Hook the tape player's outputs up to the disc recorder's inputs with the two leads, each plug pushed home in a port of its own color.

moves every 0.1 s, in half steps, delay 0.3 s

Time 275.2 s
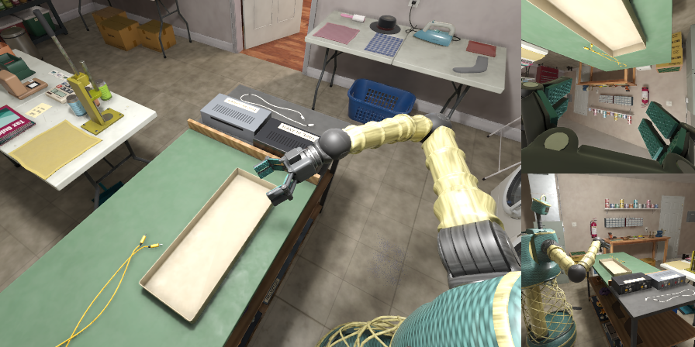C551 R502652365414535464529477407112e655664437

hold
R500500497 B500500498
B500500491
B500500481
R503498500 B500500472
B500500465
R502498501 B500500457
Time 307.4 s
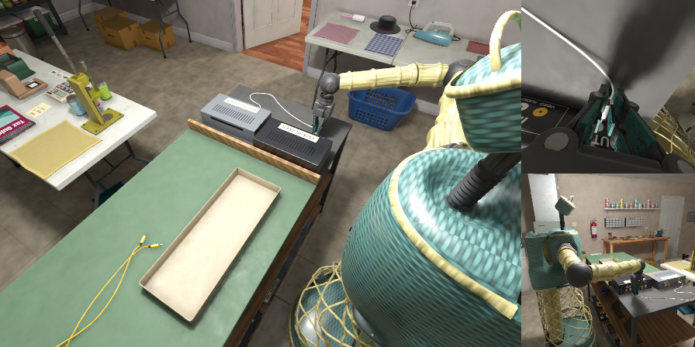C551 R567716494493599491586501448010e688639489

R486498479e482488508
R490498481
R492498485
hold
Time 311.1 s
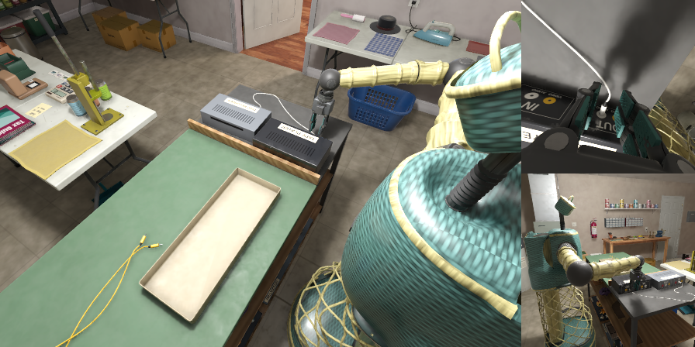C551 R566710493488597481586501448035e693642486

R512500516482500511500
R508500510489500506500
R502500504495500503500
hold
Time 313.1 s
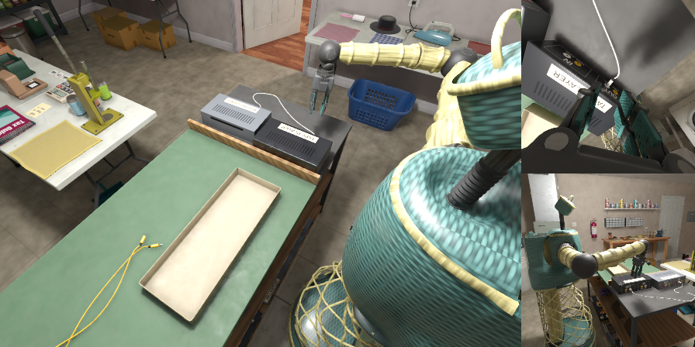C551 R558677489494598483600505492035e679625491

R423464439525462509500e428438508
R420476433522466512500
R416488429519468512500
R414494428519468512500
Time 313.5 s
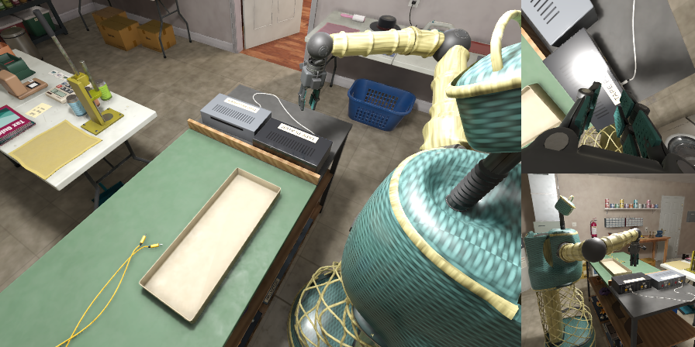C551 R543664477492600503597507523035e664610494

R413500430516468512500e412454499
R414500428512466511500e411464498
R416500429512464508500e408466495
R416500429510462507500e407466489
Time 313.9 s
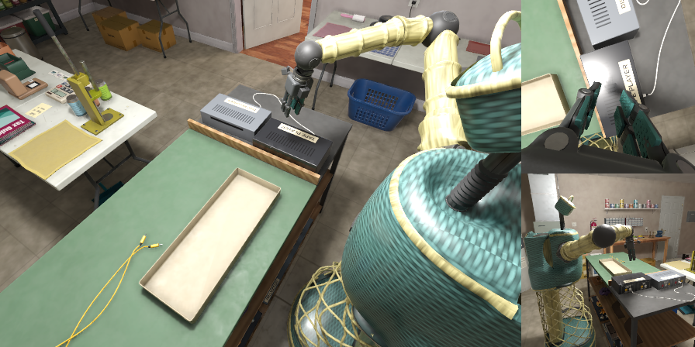C551 R524662462482597515587509548035e645598494

R414500428509460505500e407470487
R414498431509458502500e406476485
R416500429509456502500e401482481
R414500428507456501500e404484478
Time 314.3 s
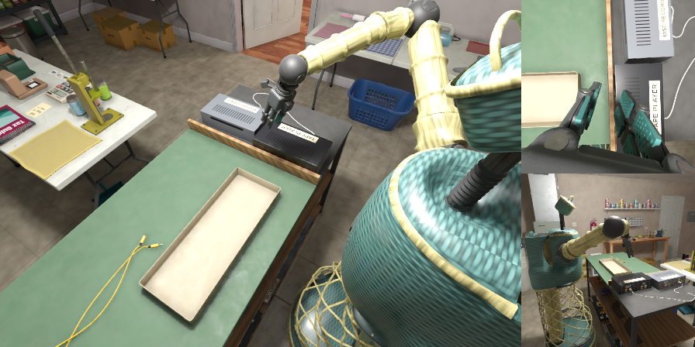C551 R505662446473595517570507571035e623590491

R416502429508454500500e404488475
R416500429510452498500e402492471
R416504429508454497500e404496470
R416506429507454498500e405502468
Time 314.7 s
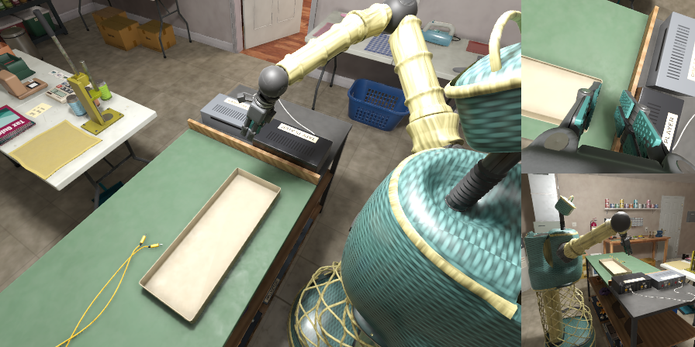C551 R489662432468594515547502588035e606586488

R416510429505454497500e403510467
R417512431505456497500e406516464
R417518431504456496500e406522461
R416520432504456496500e406528458
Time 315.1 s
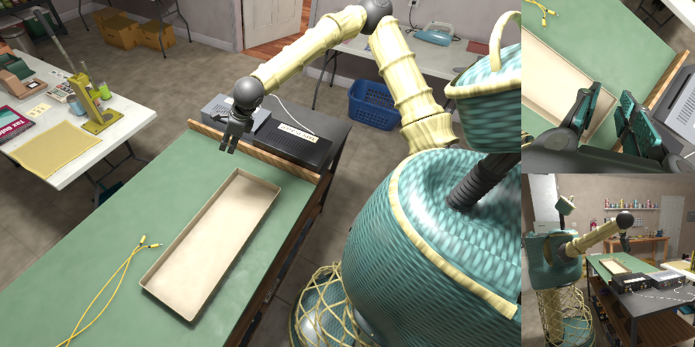C551 R468663414467594509508493599035e579585479

R416524432504458493500e406532455
R419528432504460493500e407534451
R420532433502462491500e409540448
R423534436504464490500e411544444
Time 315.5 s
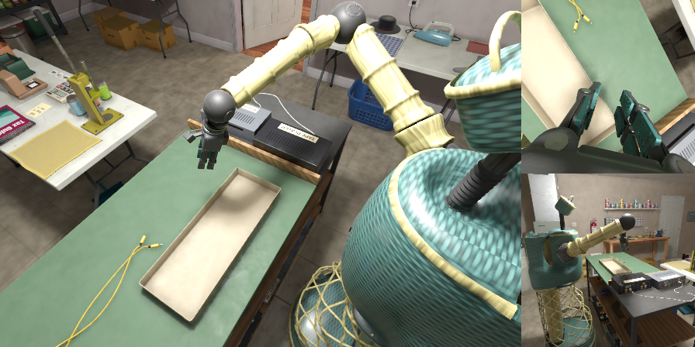C551 R450667399470595502474490596035e557591469

R423536436504464490500e410548435
R421540435505464488500e411548425
R424544435505466488500e412550418
R424544435505464488500e416552411
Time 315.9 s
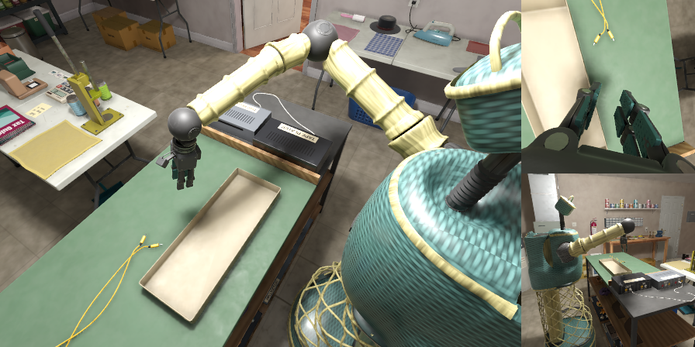C551 R432674384478597497446490584035e537600455

R426548439508462488500e421552402
R427552440511462488500e426554393
R430560443512460489500e430562389
R433568445512458489500e439566383
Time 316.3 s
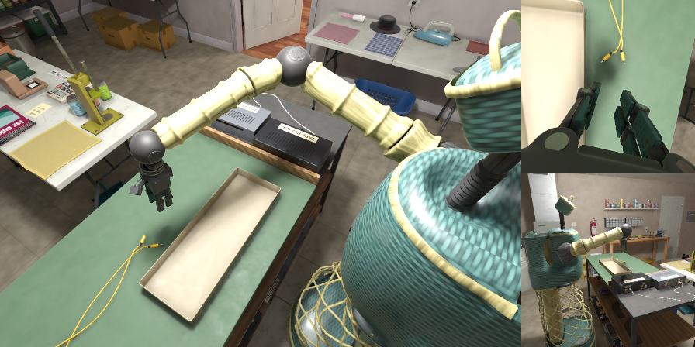C551 R415683369489599496424494565035e518612435

R444574455514458491500e449564387
R456580466515460492500e461564397
R468572476512466495500
R479554484510476498500
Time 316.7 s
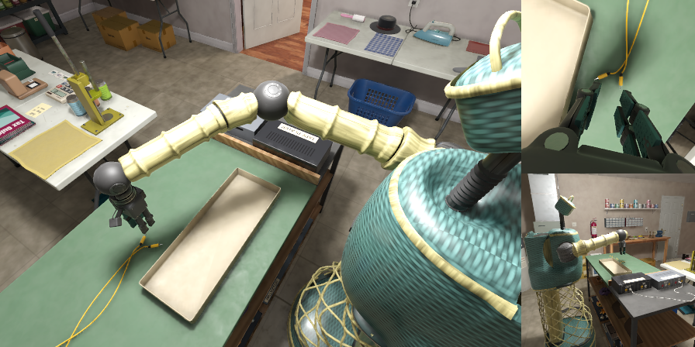C551 R400697357500600503407499538035e504626410

R488530495507486501500
R496510499
hold
R500498503500500500500
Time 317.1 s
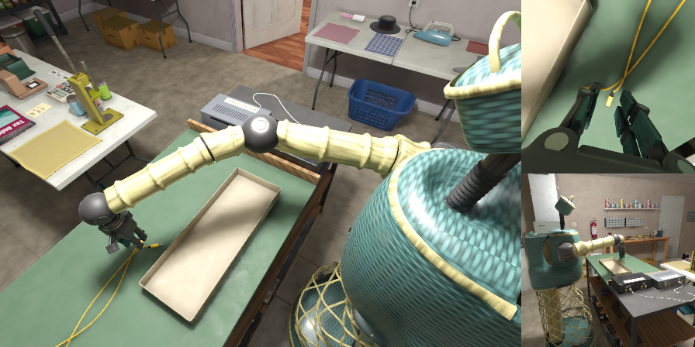C551 R394711351502599511401501516035e499635396

hold
hold
R500500500
R500500503500500500492
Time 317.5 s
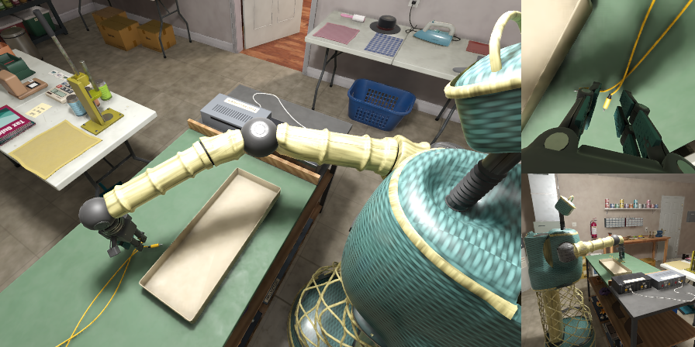C551 R394712351502599512401500514035e499635395

R499504504497502500500
R499506507493502502500
R498512511486504504500
R496518513480504504500
R496524513480504504500
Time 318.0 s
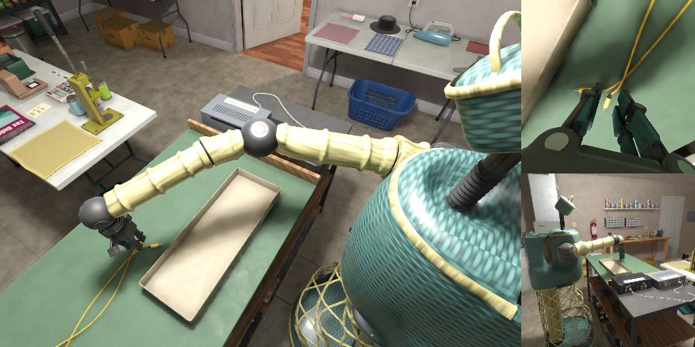C551 R393712352502599511401500515027e500636397

R496524513483504504500
R496524507487504502500
R500522503e503522511
R501514501e502516507
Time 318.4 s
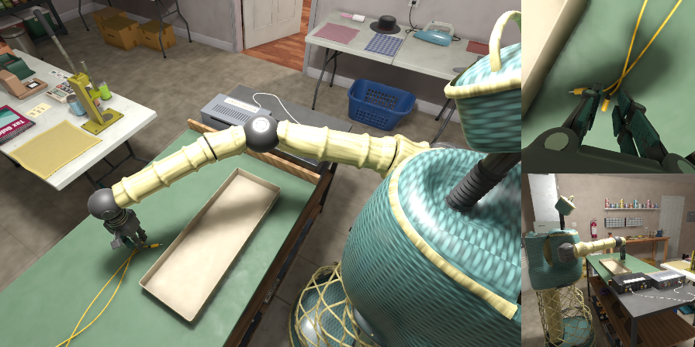C551 R393717355499600498402500518027e501640406

hold
hold
hold
R499508499
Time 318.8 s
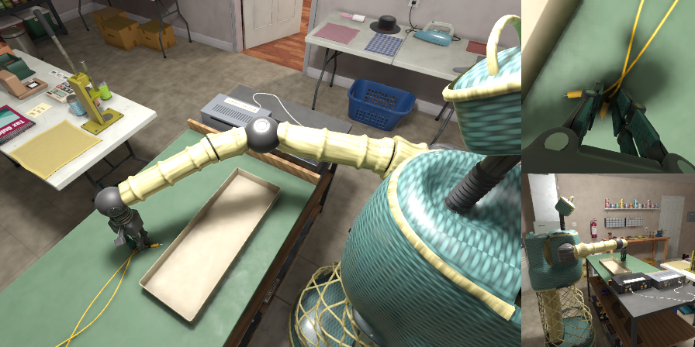C551 R392720356498600494402500519027e502643407

R500516494501500501474
R501512496
R501504499
hold
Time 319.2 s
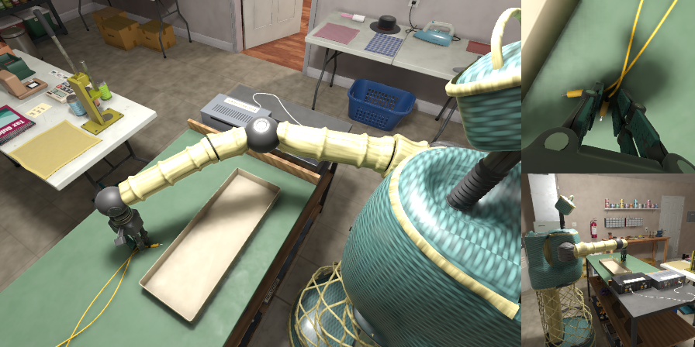C551 R392722355498600494402500519027e501644407

hold
hold
R500484500
R500464500
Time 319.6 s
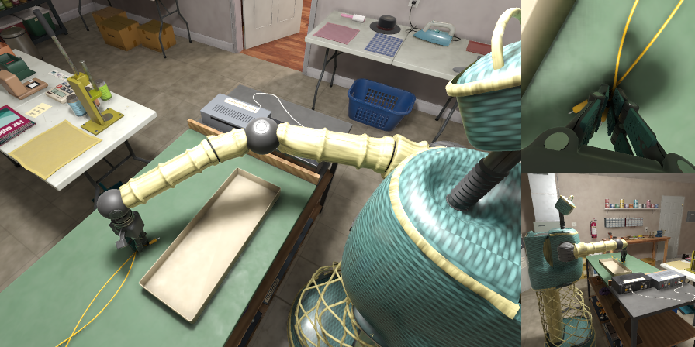C551 R392723355498600494402499519011e502644407

R503438508497508500500
R508422518492518500500e516458542
R516426536483532504500e527464578
R524442548478546504500e539474603
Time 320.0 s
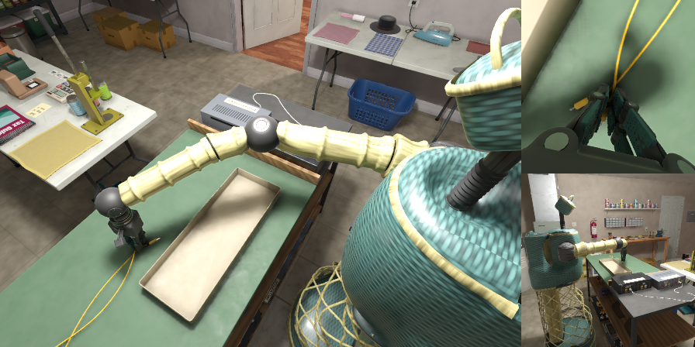C551 R393718355498600494402499520010e502639409

R526446555475554507500e551470613
R525450552478554510500e557470607
R523450553478552512500e558470600
R524450554479552514500e563462594
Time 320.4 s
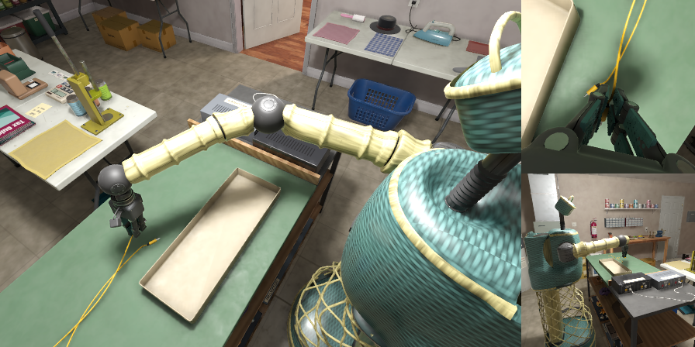C551 R396703363491598483412500547010e510631429

R526452558482554517500e565456586
R524452557484554518500e566452576
R524452554485552519500e564446563
R524454557488554519500e565434550
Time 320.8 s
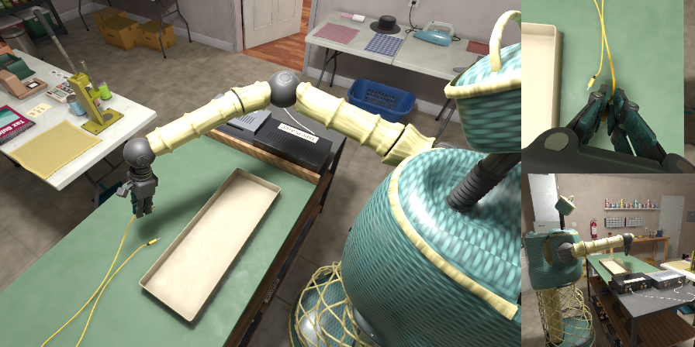C551 R402692375472593476437501578010e524623450

R527456562490554518500e560430538
R530458568491554513500e558432531
R535464575492556512500e555440525
R535470580491556510500e554450524
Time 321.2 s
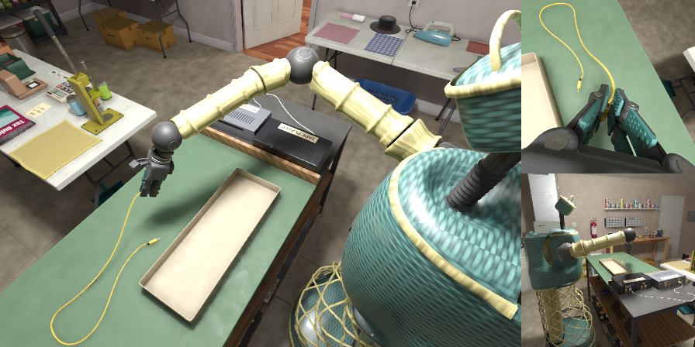C551 R407681388449584483474504596011e538609461

R539476589489558509500e552462526
R542480591489558506500e550474529
R545488594487554502500e550486531
R545492597485550502500e551492533
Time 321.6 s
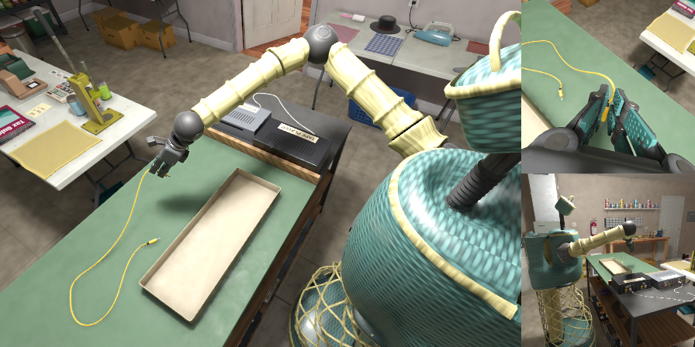C551 R415674405437578501515511598011e551598468

R545498600483548501500e553502537
R546504601480546501500e556510540
R548508597480542504500e557516541
R548508599480542504500e562518542
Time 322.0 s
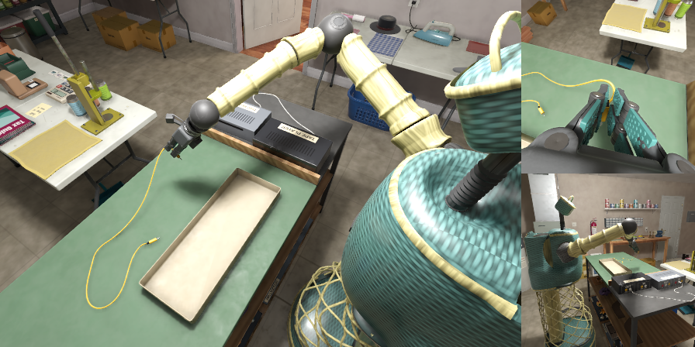C551 R425671427438577517551522583011e563596475

R546506598480540504500e562520539
R546506598481538507500e563522538
R546506598482538511500e566520535
R546506598484538512500e567522533
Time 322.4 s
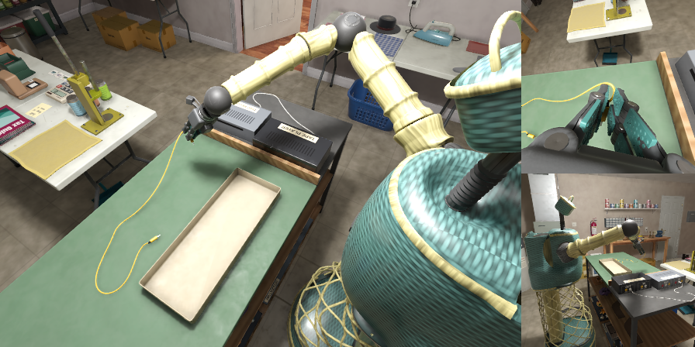C551 R436673449443579524574536558011e576600485

R546508598486538512500e564526531
R545508597486536512500e564524528
R546510598488534513500e564524525
R548510599491532513500e561526522
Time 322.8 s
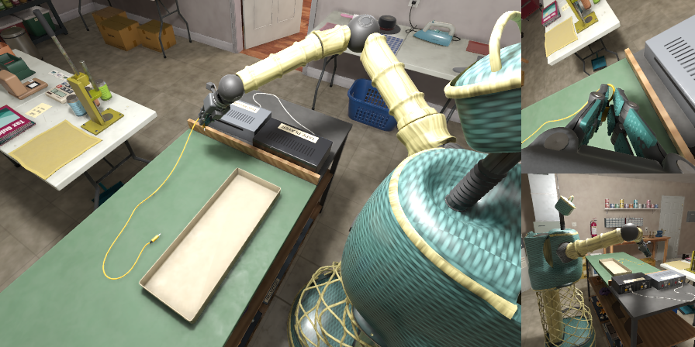C551 R446674471444578529583548529011e591606492

R546512598492530512500e558526520
R543512598495528512500e552526517
R542512597498526509500e549524514
R543512595498524509500
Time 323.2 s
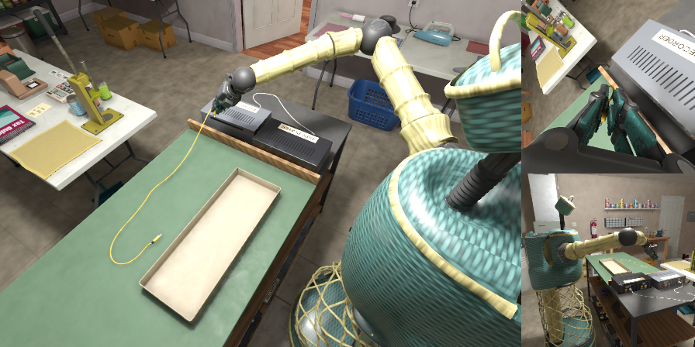C551 R457676493445575537581558503011e605611497

R546514598499522507500
R545516600499520507500
R540518596499518504500e533524508
R540520596500516503500e529526507
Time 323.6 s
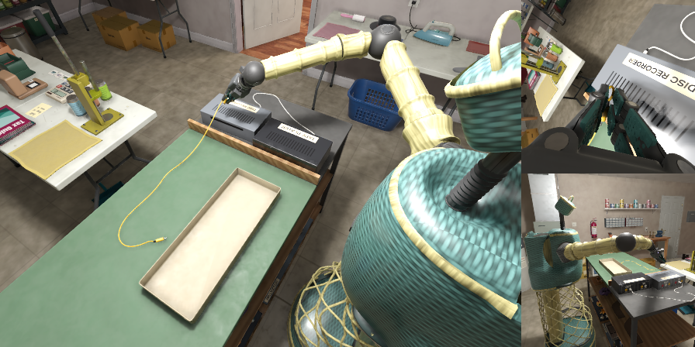C551 R466679515448573545576564486011e615616500

R540520596500514503500e527522506
R540520596499514501500
R539522597497512500500
R535528596494508500500
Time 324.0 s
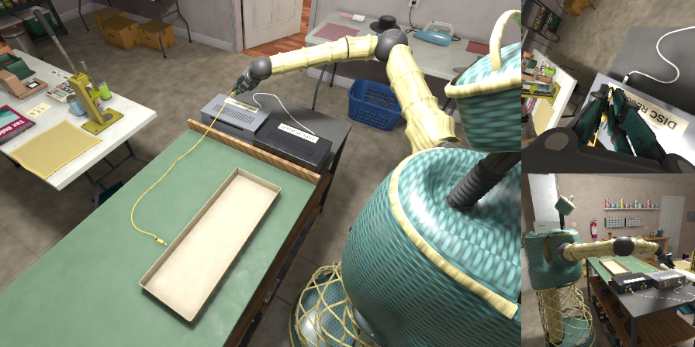C551 R476684537451571550571566475011e622621501

R528534592487502502500e510526504
R516540584479496505500e497536506
R499546564474488508500e483542507
R487548545468482509500e475548504
